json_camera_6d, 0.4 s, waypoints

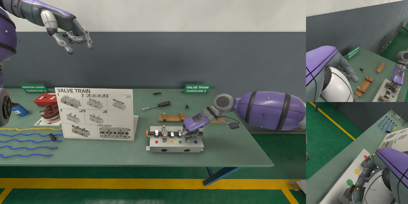R 176 169 507, -4 75 66, -99 8 -14, 0, tips 18 35 106, 19 56 108, 7 44 63, -10 42 56. L -224 -168 312, 49 84 22, -64 52 -57, 25, tips 15 -19 125, 15 -75 125, 6 -43 74, -10 -40 66. Base. Head 0 42. Camera 575, 0 -74 -67
{"right": {"position": [0.176, 0.169, 0.507], "rotation": [0.159, 0.660, -0.734, -0.987, 0.078, -0.143], "gripper": 0.000, "thumb": [0.018, 0.035, 0.106], "index": [0.019, 0.056, 0.108], "middle": [0.007, 0.044, 0.063], "ring": [-0.010, 0.042, 0.056]}, "left": {"position": [-0.224, -0.168, 0.312], "rotation": [0.595, -0.135, -0.792, -0.639, 0.519, -0.568], "gripper": 0.025, "thumb": [0.015, -0.019, 0.125], "index": [0.015, -0.075, 0.125], "middle": [0.006, -0.043, 0.074], "ring": [-0.010, -0.040, 0.066]}, "base": [0.000, 0.000, 0.000], "head": [-0.001, 0.739]}

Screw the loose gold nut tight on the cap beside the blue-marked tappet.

{"right": {"position": [0.179, 0.169, 0.508], "rotation": [-0.450, 0.600, -0.661, -0.892, -0.332, 0.306], "gripper": 0.001, "thumb": [0.019, 0.043, 0.102], "index": [0.021, 0.045, 0.103], "middle": [0.007, 0.044, 0.063], "ring": [-0.010, 0.043, 0.056]}, "left": {"position": [-0.224, -0.168, 0.313], "rotation": [0.596, -0.135, -0.792, -0.639, 0.518, -0.569], "gripper": 0.025, "thumb": [0.015, -0.019, 0.125], "index": [0.015, -0.075, 0.125], "middle": [0.006, -0.043, 0.075], "ring": [-0.010, -0.040, 0.066]}, "base": [0.000, 0.000, 0.000], "head": [-0.002, 0.738]}
